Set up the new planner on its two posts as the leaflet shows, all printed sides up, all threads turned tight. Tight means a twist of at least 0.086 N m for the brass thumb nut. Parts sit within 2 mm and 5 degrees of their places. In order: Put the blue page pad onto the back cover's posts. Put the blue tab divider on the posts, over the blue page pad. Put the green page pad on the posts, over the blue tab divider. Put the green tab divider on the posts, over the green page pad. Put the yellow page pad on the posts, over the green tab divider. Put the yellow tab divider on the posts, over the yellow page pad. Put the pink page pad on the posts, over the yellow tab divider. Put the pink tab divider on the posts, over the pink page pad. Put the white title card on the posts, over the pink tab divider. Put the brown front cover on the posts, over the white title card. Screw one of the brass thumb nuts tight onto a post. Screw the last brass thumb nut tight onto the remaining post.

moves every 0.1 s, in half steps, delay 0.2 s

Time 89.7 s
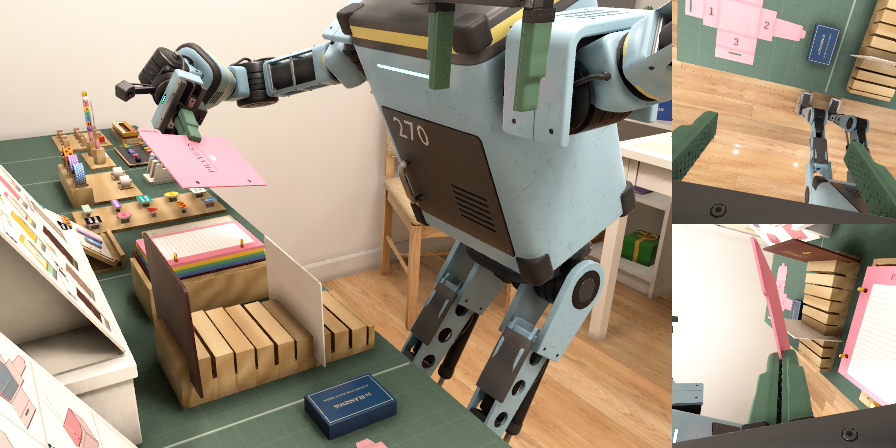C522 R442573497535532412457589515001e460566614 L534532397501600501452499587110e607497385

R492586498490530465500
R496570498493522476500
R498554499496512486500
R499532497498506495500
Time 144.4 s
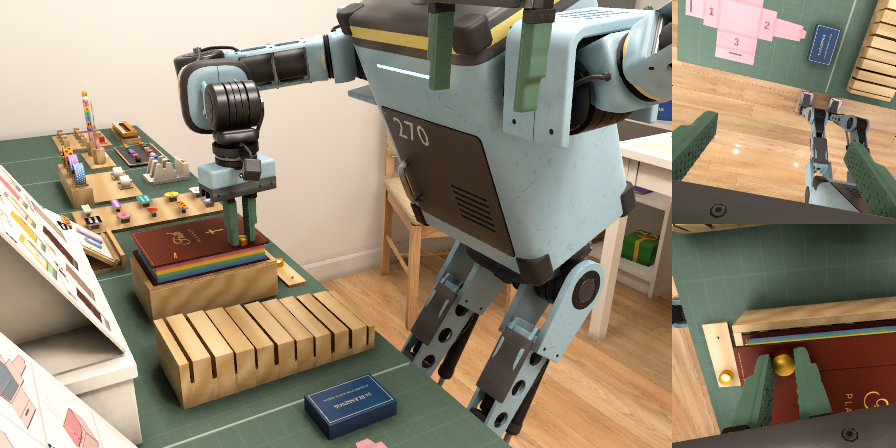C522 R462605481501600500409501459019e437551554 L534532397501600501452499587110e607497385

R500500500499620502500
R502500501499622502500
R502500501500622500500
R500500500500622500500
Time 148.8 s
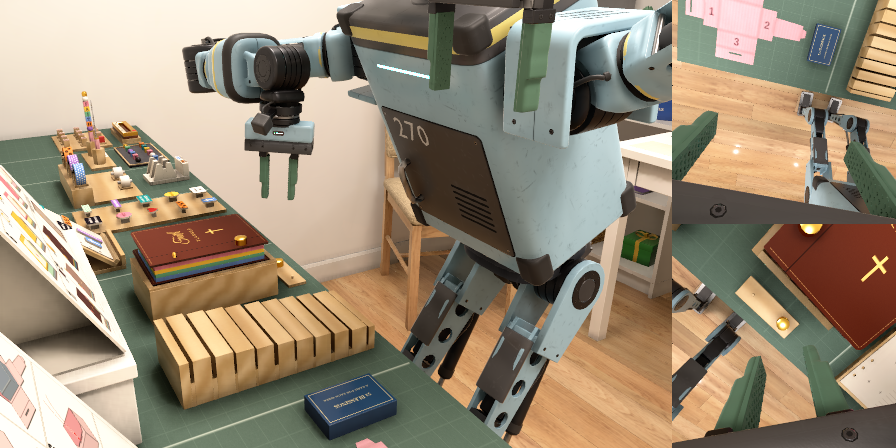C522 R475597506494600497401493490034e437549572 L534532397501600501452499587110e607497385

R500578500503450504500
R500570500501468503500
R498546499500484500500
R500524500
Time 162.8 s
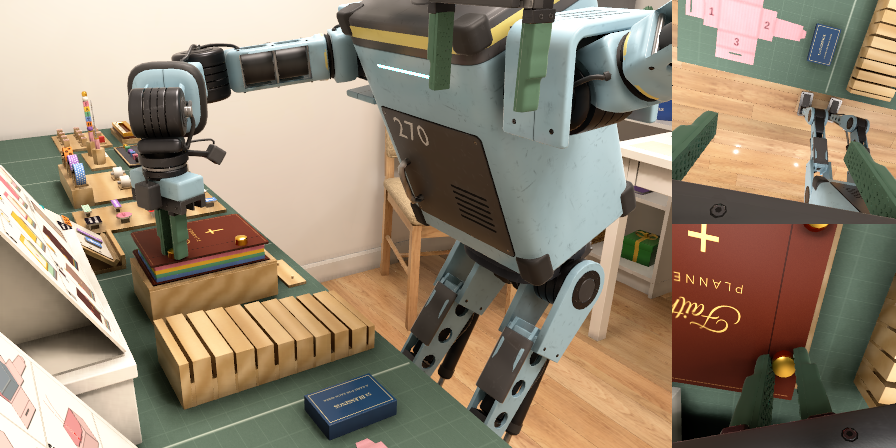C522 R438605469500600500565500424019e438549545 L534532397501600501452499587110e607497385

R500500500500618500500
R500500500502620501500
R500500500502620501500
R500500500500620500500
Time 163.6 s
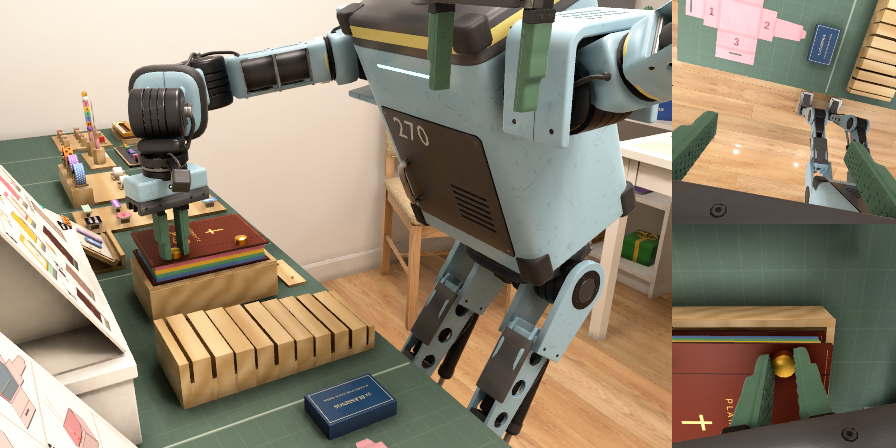C522 R438605468500600500413500451019e439553545 L534532397501600501452499587110e607497385

R500500500500620500500
R502500501500620500500
R502500501502620501500
R502500501502618501500
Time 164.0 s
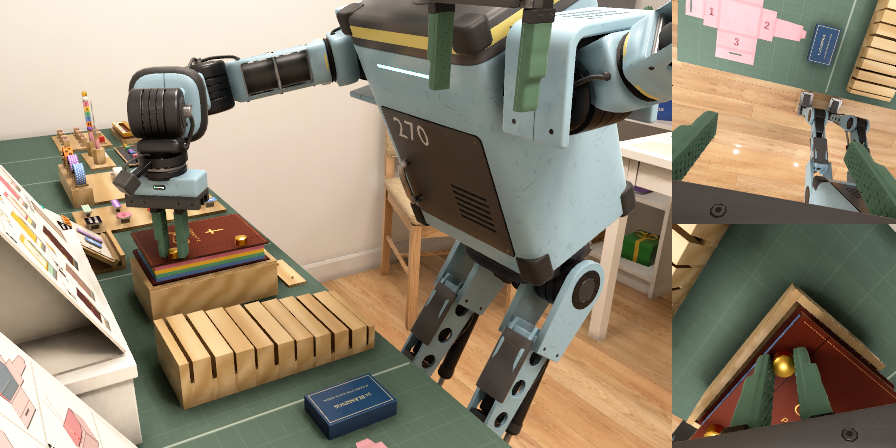C522 R438605468501600500411500546019e439555545 L534532397501600501452499587110e607497385

R502500501502618501500
R502500501502620501500
R502500501502620501500e501506498
R502500501502620501500
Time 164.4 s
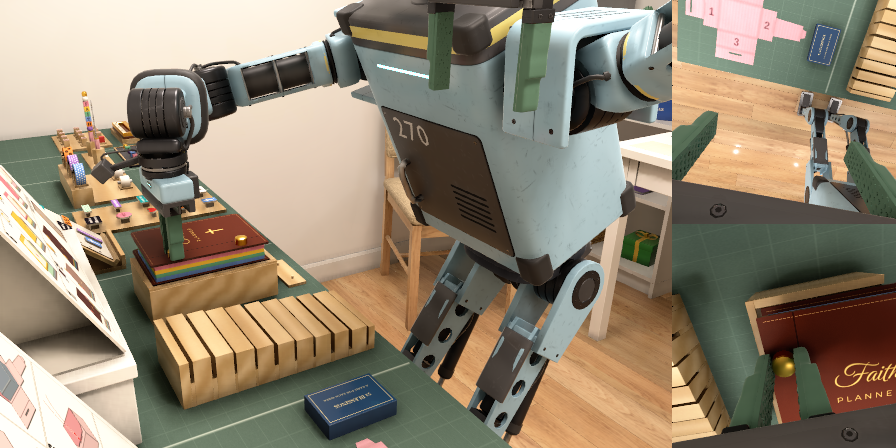C522 R438605469501600500469500595019e440558545 L534532397501600501452499587110e607497385

R500500500502620501500
R500498500502618501500
R500498500500614500500
R500498500500596500500
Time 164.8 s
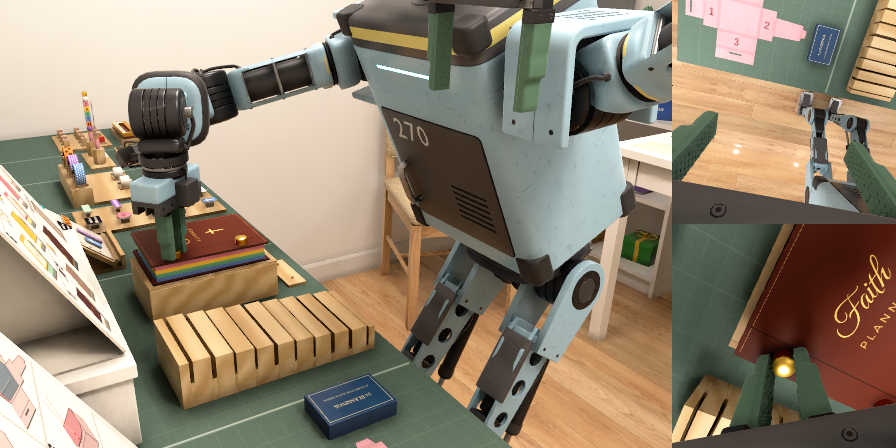C522 R438605469500600500563500578019e441560544 L534532397501600501452499587110e607497385

R500500500500570500510
R500498500500538500500
hold
hold
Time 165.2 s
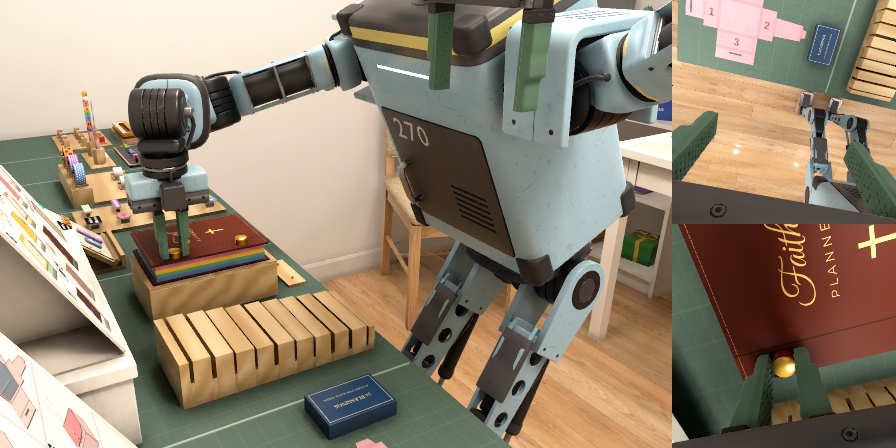C522 R438605469500600500593500537029e441563544 L534532397501600501452499587110e607497385

R500502500500494500500
R500502500500474500500
R500500500500450500500
R500498500500418500500
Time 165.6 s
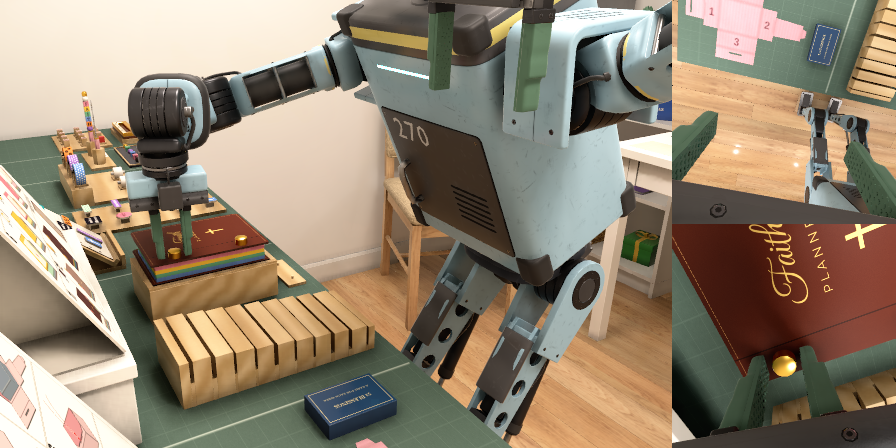C522 R438605469500600500591500542029e441562544 L534532397501600501452499587110e607497385

R500500500500394500500
R500500500500384500500
R500500500501382498500
R500500500501380498500
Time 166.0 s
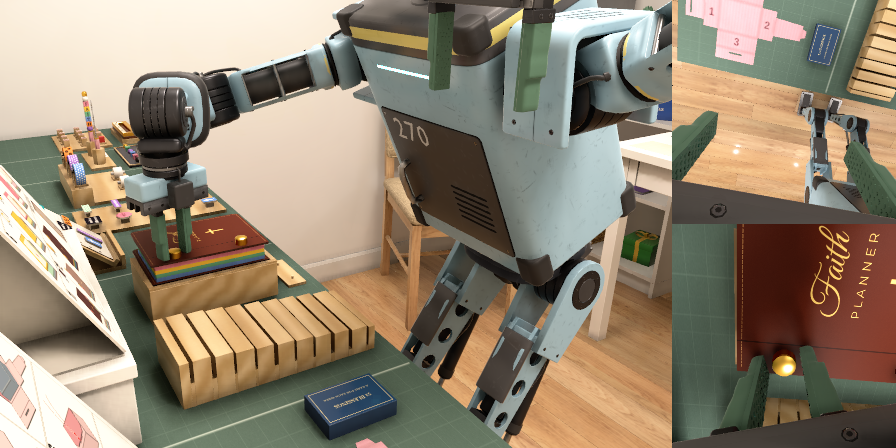C522 R438605469500600500541500591029e440559545 L534532397501600501452499587110e607497385

R500500500498380499500
R500500500498380499500
R500500500500380500500
R500500500500382500500
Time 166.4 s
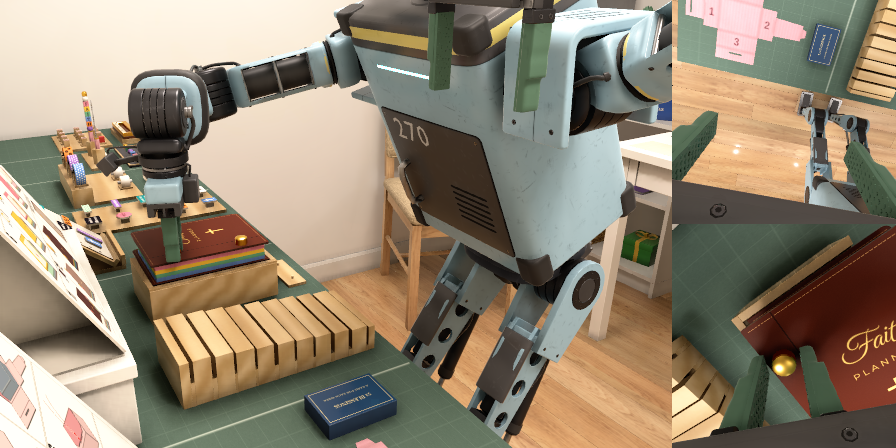C522 R438605469500600500455500589029e440557545 L534532397501600501452499587110e607497385

R500500500500382500500
R500500500500380500500
R500500500500380500500
R500498500499380497500
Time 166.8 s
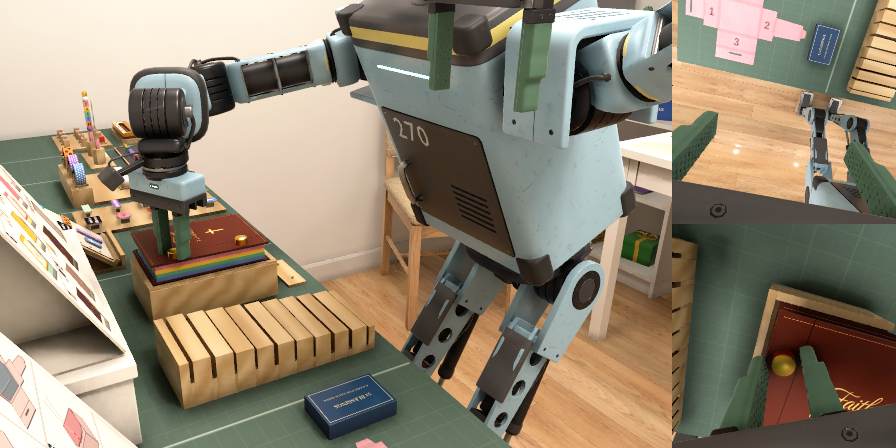C522 R438605469500600501406500533029e439554545 L534532397501600501452499587110e607497385

R500500500499380497500
R500500500500382500500
R500500500500382500500
R500500500500380500500
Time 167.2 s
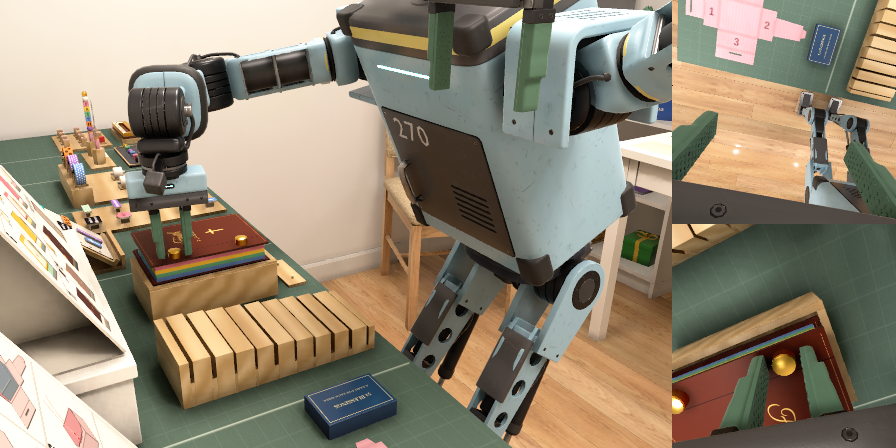C522 R438605469500600500415501448029e439552545 L534532397501600501452499587110e607497385

R500500500500380500500
R500500500500380500500
R500500500500382500500
R500500500501382498500
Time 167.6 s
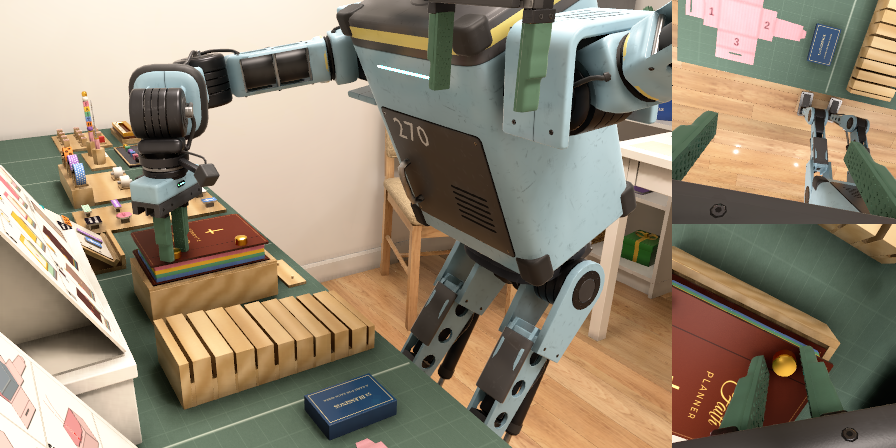C522 R438605469500600500486500401029e438550545 L534532397501600501452499587110e607497385

R500500500501380498500
R500500500500380500500e499486502
R500500500498384499500
R500498500500406500500
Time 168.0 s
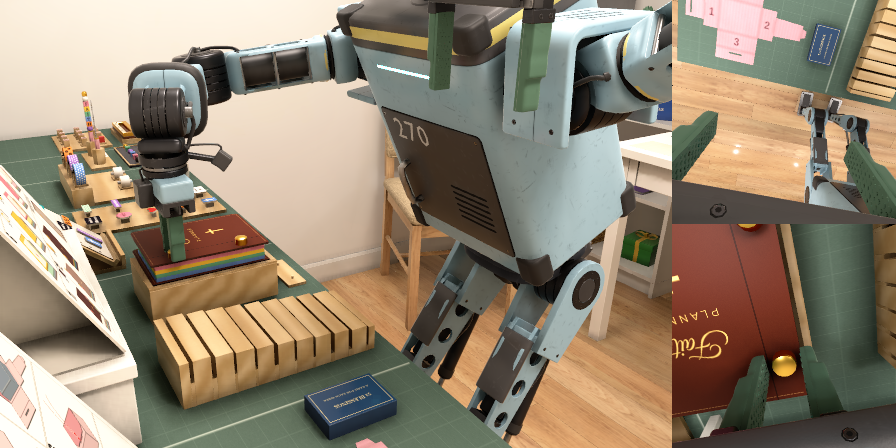C522 R438605469500600501568500426029e438548545 L534532397501600501452499587110e607497385

R500502500500432500500
R500500500500462500500
hold
hold
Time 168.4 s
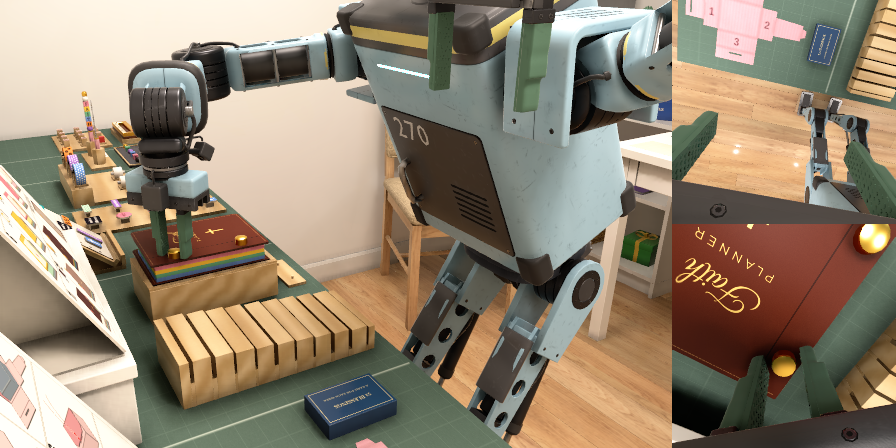C522 R438605469500600500598500480029e438547545 L534532397501600501452499587110e607497385

hold
R500500500500500500471
hold
hold
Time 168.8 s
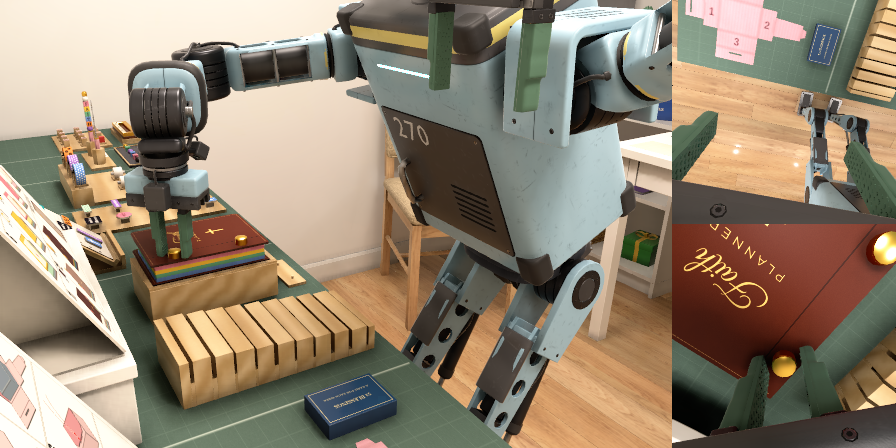C522 R438605469500600500598500482028e438547545 L534532397501600501452499587110e607497385

hold
R500500500500514500500
R500500500500538500500
R500500500500566500500
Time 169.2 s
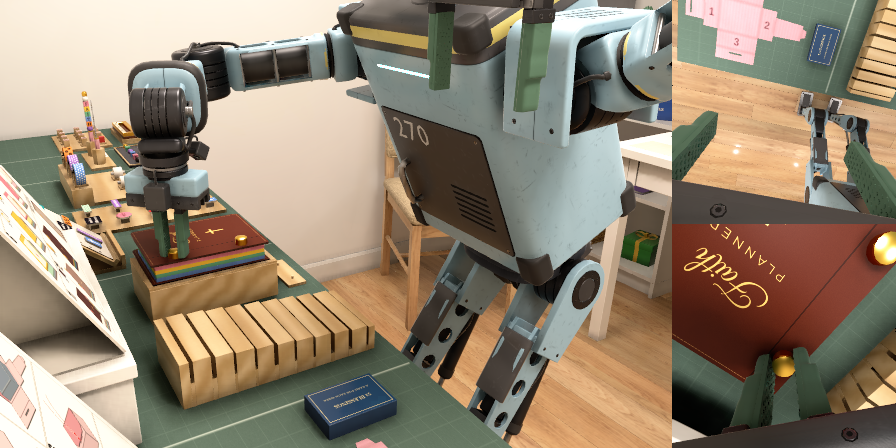C522 R438605469500600500598500481018e438548545 L534532397501600501452499587110e607497385

R500500500500594500500
R500500500500612500500
R500500500500620500500
R500500500500620500500
